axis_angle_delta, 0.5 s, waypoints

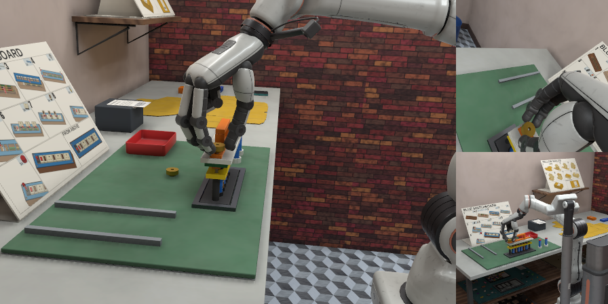R 541 101 133, -1 0 -100, 84 54 -1, 23, tips 21 44 176, 34 88 177, 9 89 177, -14 61 80, -31 60 72. Base. Camera 439 895 368, 10 -95 -30, -99 -12 4

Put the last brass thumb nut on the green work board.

position: -0.1 0.1 0.0; rotation: -0.02 -0.01 -1.00 36.4; gripper: 2.6; thumb: 0.1 -0.1 0.0; index: 0.0 0.1 0.0; middle: 0.0 0.1 0.0; ring: 0.0 -0.3 0.4; little: 0.0 0.0 0.4
base: 0.0 0.0 0.0
